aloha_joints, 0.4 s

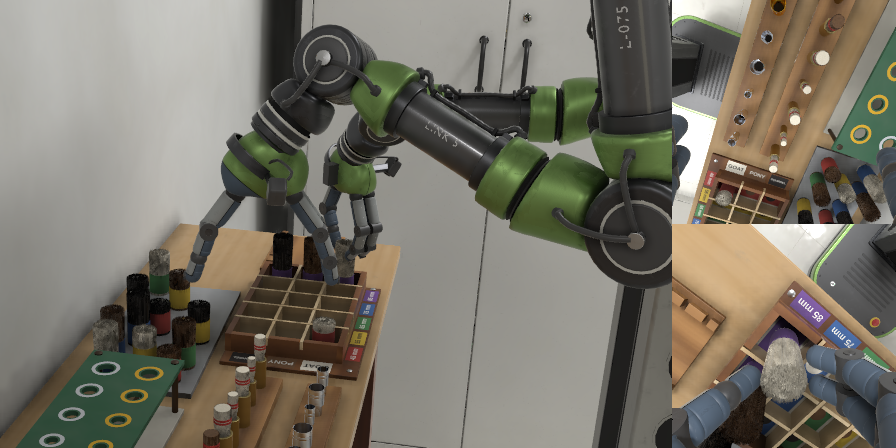R joints -1 -30 116 -32 -61 -124, 317 -267 88, 0 0 -100, -70 72 0, 32, tips 0 -25 146, 12 24 147, -12 25 147. L joints -20 -22 134 -22 -79 -147, 360 161 223, 0 0 -100, 96 26 0, 126, tips 0 75 145, 12 -74 147, -12 -74 147. Torso joints 820. Base. Camera 160 1187 675, 11 -93 -36, -99 -14 5
[-0.354, -0.383, 2.346, -0.389, -1.382, -2.564, 1.00, 0.000, 0.075, 0.145, 0.012, -0.074, 0.147, -0.012, -0.074, 0.147, -0.022, -0.519, 2.033, -0.566, -1.066, -2.157, 0.25, 0.000, -0.025, 0.146, 0.012, 0.024, 0.147, -0.012, 0.025, 0.147, 0.820, 0.000, 0.000, 0.000]

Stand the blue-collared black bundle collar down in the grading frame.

[-0.353, -0.382, 2.345, -0.388, -1.382, -2.565, 1.00, 0.000, 0.075, 0.145, 0.012, -0.074, 0.147, -0.012, -0.074, 0.147, -0.115, -0.462, 2.081, -0.576, -1.205, -2.133, 0.27, 0.000, -0.025, 0.146, 0.012, 0.025, 0.147, -0.012, 0.024, 0.147, 0.820, 0.000, 0.000, 0.000]
